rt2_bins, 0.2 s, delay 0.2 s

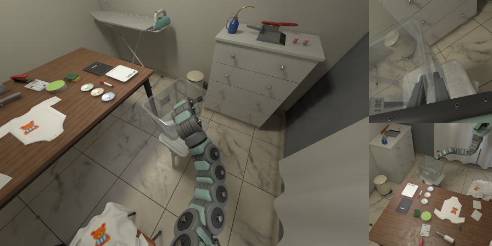R 651 -437 783, 31 -60 -74, -95 -14 -29, 16. Base. Head -40 54. Camera 275 -46 1383, 45 -37 -81, -64 -77 0

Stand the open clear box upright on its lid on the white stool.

0 115 122 106 128 128 133 255 128 128 128 128 128
